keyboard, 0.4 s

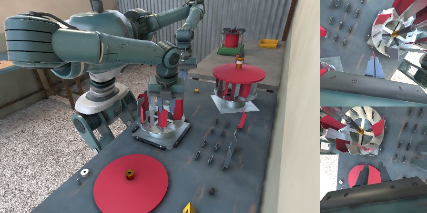R 3 356 563, -3 98 21, 99 5 -10, 28. L 82 370 789, -5 98 -19, -96 0 27, 0. Base. Camera 561, -3 52 85, 100 6 0

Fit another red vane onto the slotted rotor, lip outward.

R> d95 f19 s42 e12 l1 L> a32 f3 s35 k1 e8 l1
